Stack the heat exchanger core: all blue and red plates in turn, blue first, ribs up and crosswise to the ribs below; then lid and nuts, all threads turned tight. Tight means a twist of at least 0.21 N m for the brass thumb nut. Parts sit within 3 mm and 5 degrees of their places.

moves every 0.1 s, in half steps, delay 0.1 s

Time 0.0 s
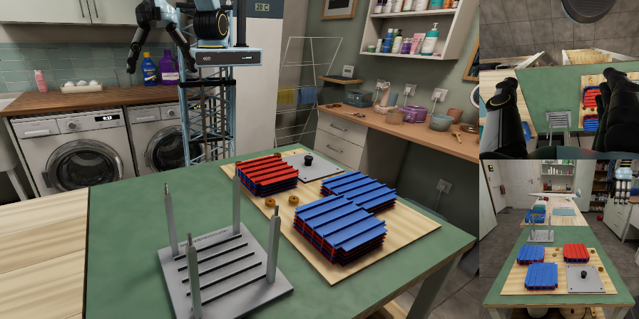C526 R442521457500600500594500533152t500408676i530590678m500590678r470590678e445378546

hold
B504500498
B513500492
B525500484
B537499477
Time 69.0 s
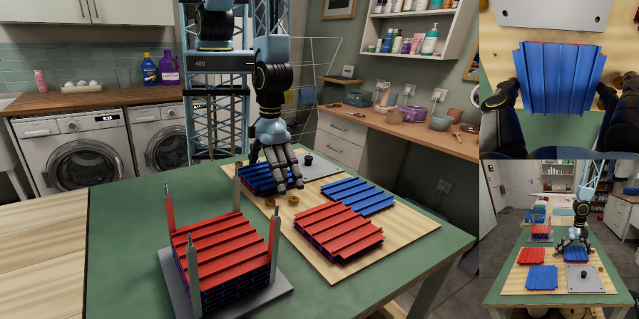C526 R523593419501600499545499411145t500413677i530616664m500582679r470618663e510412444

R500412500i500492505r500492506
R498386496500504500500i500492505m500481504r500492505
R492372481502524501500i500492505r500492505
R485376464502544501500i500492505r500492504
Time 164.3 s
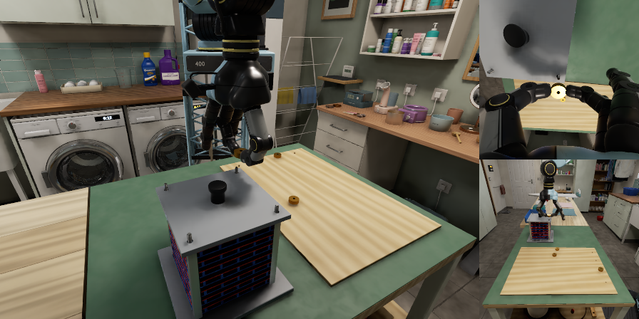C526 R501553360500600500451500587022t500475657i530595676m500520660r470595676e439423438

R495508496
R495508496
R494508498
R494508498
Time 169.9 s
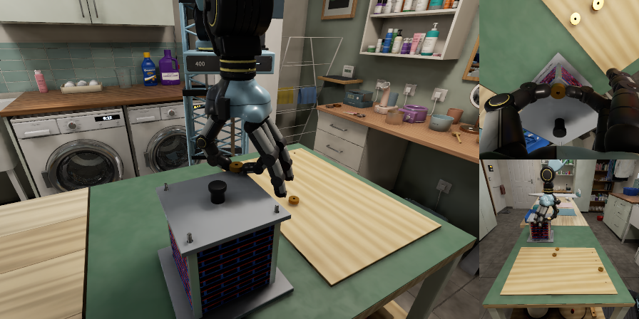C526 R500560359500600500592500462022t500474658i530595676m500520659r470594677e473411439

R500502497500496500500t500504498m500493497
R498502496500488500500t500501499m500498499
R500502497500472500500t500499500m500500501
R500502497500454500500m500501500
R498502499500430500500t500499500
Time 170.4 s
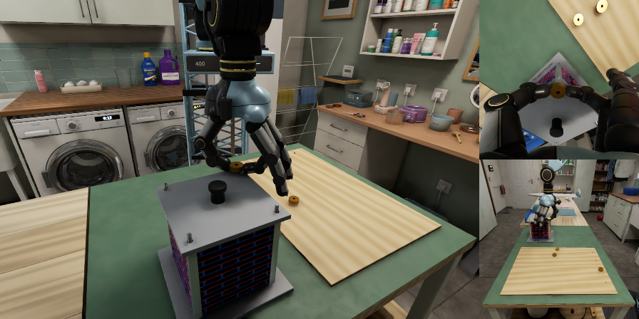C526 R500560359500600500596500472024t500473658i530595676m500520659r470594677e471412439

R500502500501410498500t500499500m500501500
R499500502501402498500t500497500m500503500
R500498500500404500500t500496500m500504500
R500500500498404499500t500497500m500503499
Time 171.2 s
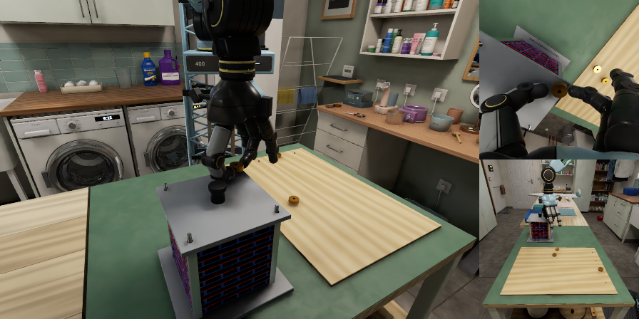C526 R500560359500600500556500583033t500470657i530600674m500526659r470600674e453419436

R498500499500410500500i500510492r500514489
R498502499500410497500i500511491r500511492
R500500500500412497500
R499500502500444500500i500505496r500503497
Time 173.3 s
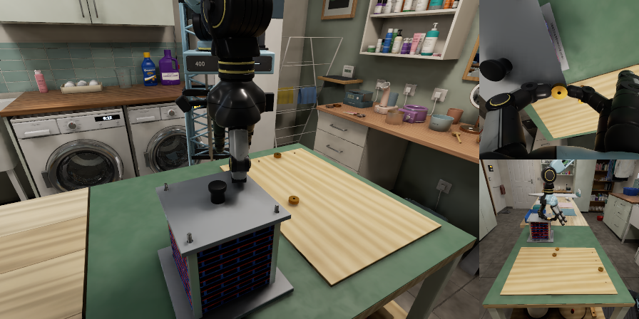C526 R499560359500600500500500600023t500476657i530611668m500522660r470611667e446423436

R501498498500596500500r500492505
R501498498500594500500r500492505
R501498498500594500500r500493504
R501498498502594501500
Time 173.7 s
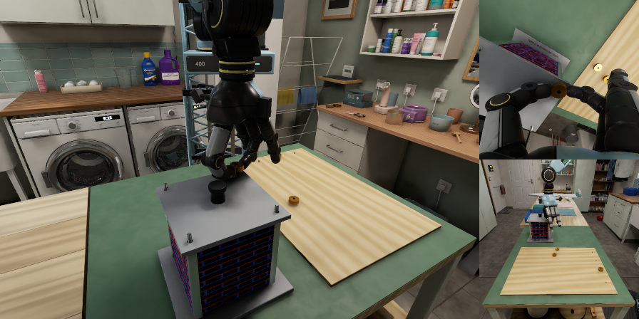C526 R500560359500600500567500575022t500476657i530602674m500521659r470602673e454418437

R500498500502594501500
R500498500500596500500
R500498500499596502500i500506496r500498501
R500498500500596503500
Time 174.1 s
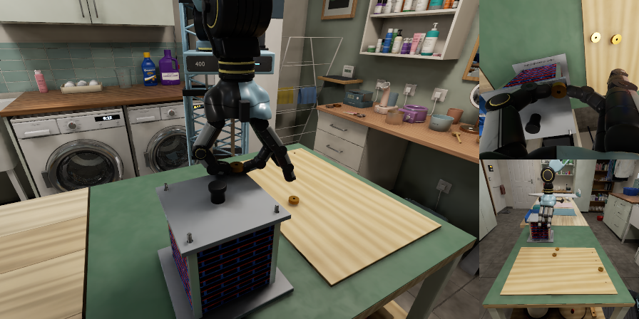C526 R500560359501600500599499511022t500475657i530602674m500521659r470599675e464414438

R501498498502588501500
R501498498500552500500
R500498500500516500500
hold
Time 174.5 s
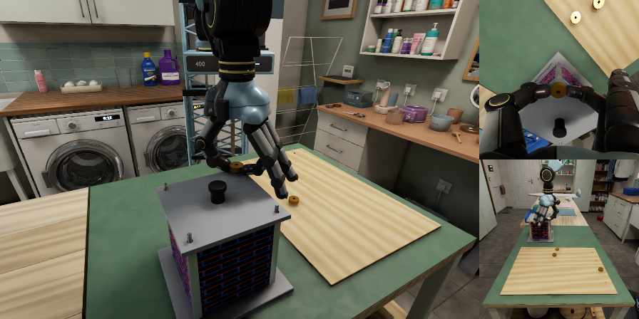C526 R500560359500600500592500462022t500475657i530603673m500520659r470597676e472412439

hold
hold
Rm500493497
R500498500500496500500t500502499i500502499m500496499
R500498500500488500500t500499500i500501500m500499500
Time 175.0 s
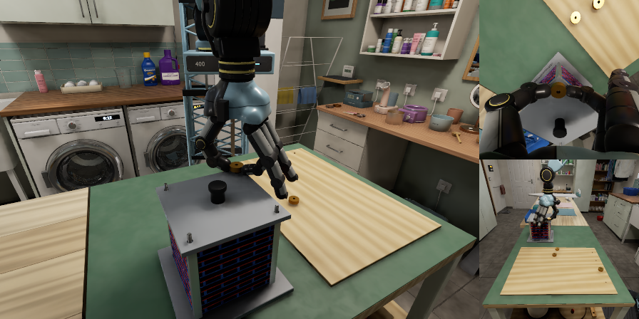C526 R500560359500600500593500462022t500475657i530603673m500520659r470597676e472412439

R502498501500472500500m500501500
R502500501500454500500
R500500500500430500500t500500499i500499501m500501499
R500500500500410500500t500499499i500502499m500502499r500503498
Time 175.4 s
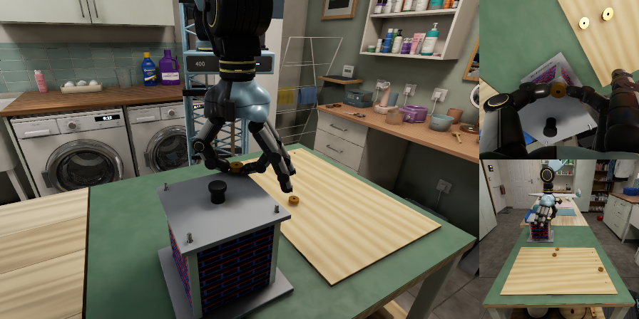C526 R500560359500600500599500488026t500473658i530603673m500522660r470597676e470412438

R499500502500402500500t500496500i500502499m500505500
R499500502500404500500t500496500
R499500502498404499500t500498500i500508494r500511494
R500500500500404497500i500512491r500516490
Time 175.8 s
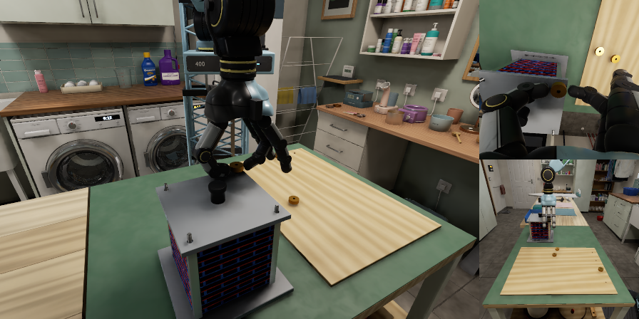C526 R500560359500600500582500558033t500470657i530605672m500526660r470600674e460415437

R498500499501406498500t500501500i500510493r500516489
R500500500500408500500i500516488r500514490
R500500500500408500500t500501501i500512490r500510492
R499500502500408500500i500509493r500506495
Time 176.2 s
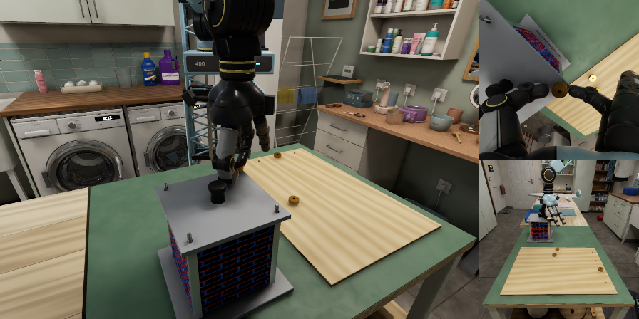C526 R500560359500600500524500597033t500470657i530617663m500527660r470621661e450420436

R498502499498408499500r500502498
R500500500498414499500i500505496r500505496
R499500502500444500500i500503497
Rr500503498
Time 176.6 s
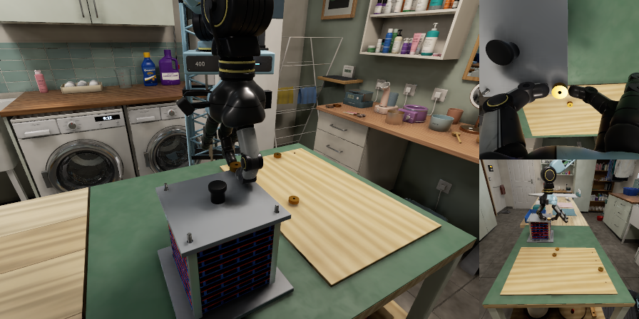C526 R499560359500600500459500591032t500471658i530624657m500527660r470623658e442425435

Ri500502498
hold
Rt500502500i500503497m500499500
Rt500505500m500496500
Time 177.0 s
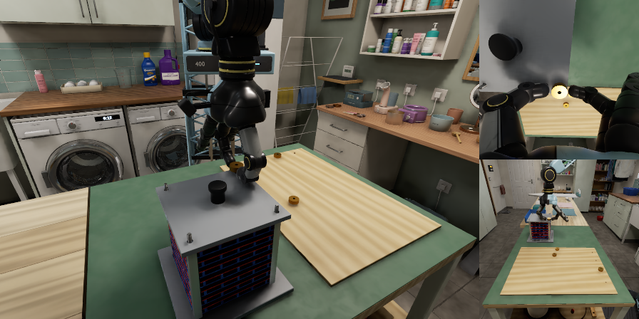C526 R499560359500600500456500590032t500471658i530622659m500527660r470624658e441426435

Rm500495500
Rt500504500m500495500
Rt500503500m500500501
Rt500498500m500499500
Rt500500499i500503498m500496498r500500499
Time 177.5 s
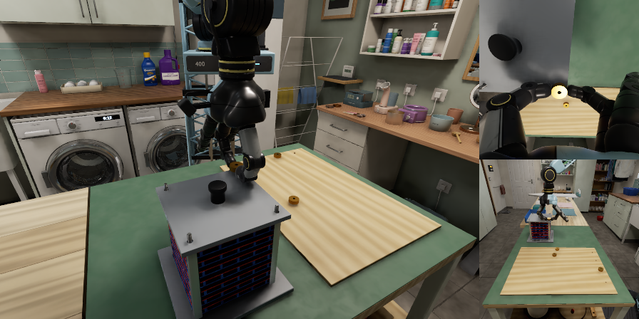C526 R499560359500600500457500590024t500476658i530621660m500523660r470624658e441426435

Rt500502497i500499501m500492496r500496503
R501500498500502500500t500505497i500494505m500490495r500493506
R501500498500528500500t500504498i500492506m500491496r500493506
R503498500500558500500t500505499i500491507m500490497r500494504
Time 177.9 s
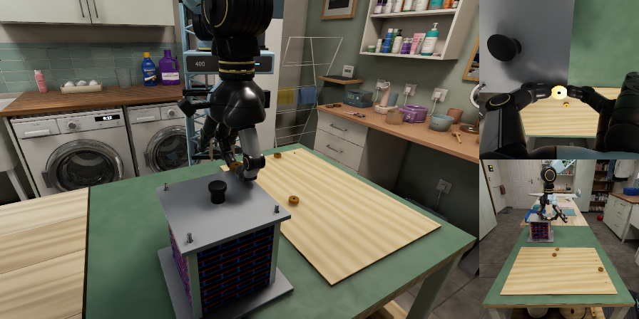C526 R499560359500600500459500591022t500476657i530618663m500522659r470615665e441426435

R503498500500578500500i500493505r500495504e525482504
R503498500500586500500i500492505r500495503
R501498498500590500500t500504498m500490496r500494504
R503500500500594500500i500494503
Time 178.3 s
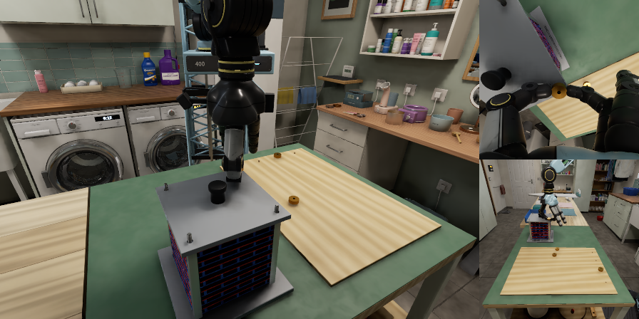C526 R499560359500600500517500599022t500476657i530608670m500521660r470608670e447422436

R501500498500594500500i500494503r500495503
R502498497502594501500i500493504r500498501
R502498497502594501500i500493503m500491496
R502500497500596500500r500498501
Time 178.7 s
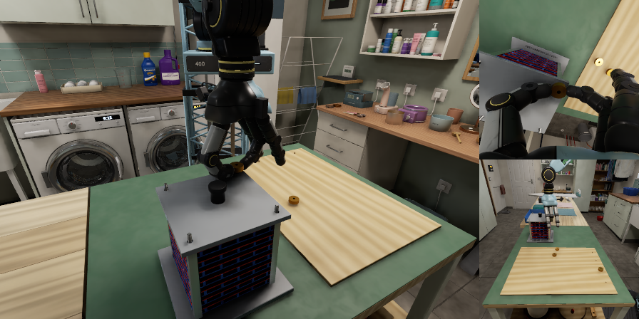C526 R500560359500600500577500563022t500476657i530600674m500521660r470603673e456417437

R501498498499598502500i500496501
R501498498500598503500
R502500497502598501500
R500498497500592500500i500499501r500498501
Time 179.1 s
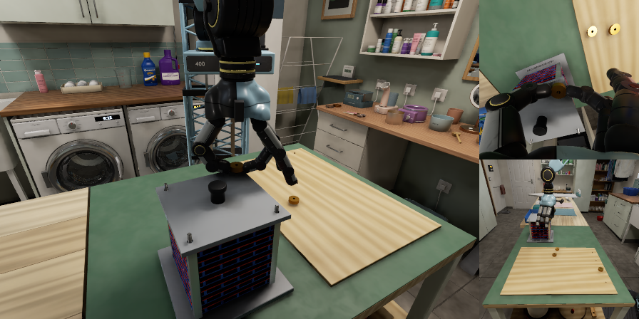C526 R500560359500600500600500495022t500475657i530595676m500520660r470602674e466413438

R500498497500556500500
R501500498500520500500
hold
hold
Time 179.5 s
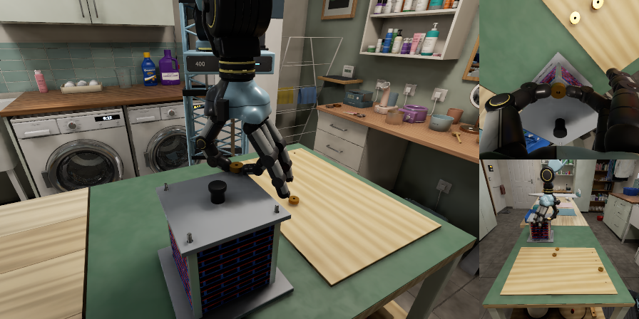C526 R500560359500600500592500461022t500475657i530595676m500520660r470600674e472412439

R501498498500494500500t500504498m500494497r500499500
R500498497500486500500t500501499m500498499
R500500497500470500500t500499500m500501500r500501500
R501500498500452500500
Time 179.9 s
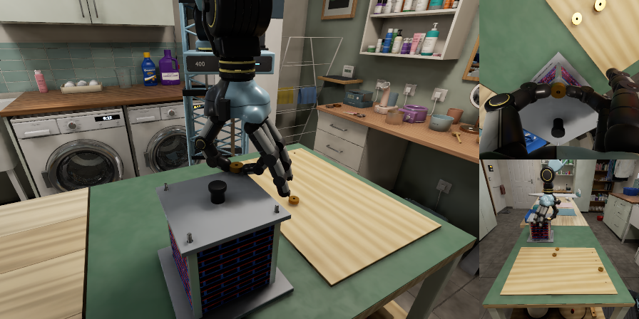C526 R500560359500600500595500468023t500474658i530594676m500521660r470599674e472412439

R500500500500428500500m500501500
R500500500500410500500t500499500m500501500r500499500
R500500500500402500500t500497500m500503500
R499500502500402500500t500495500m500504500
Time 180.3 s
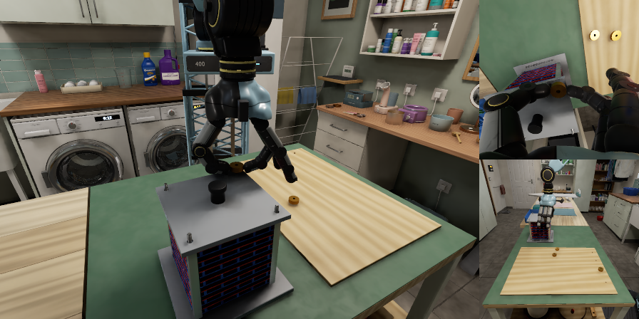C526 R500560359500600500597500524026t500473658i530594676m500523660r470600675e465414438

R499500502500404500500t500497500i500504498m500504500r500504498
R499500502501406498500t500499500i500516491r500514492
R500500500501406498500t500501500i500520489r500516490
R500500500500406500500i500520488
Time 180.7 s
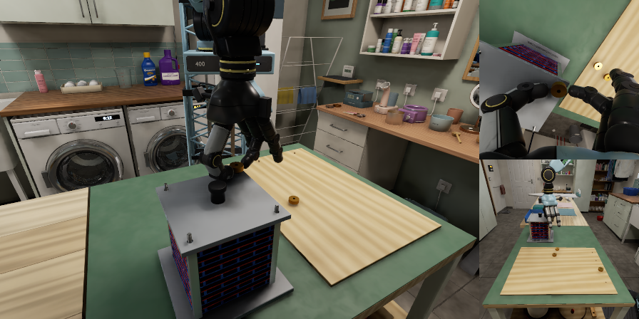C526 R500560359500600500556500583033t500470658i530604672m500526660r470609669e455418437

R500500500498408499500i500514489r500506495
R499500502498410499500i500509492r500505495
R498500499500410500500i500506495r500505496
R498500499500412500500i500504497
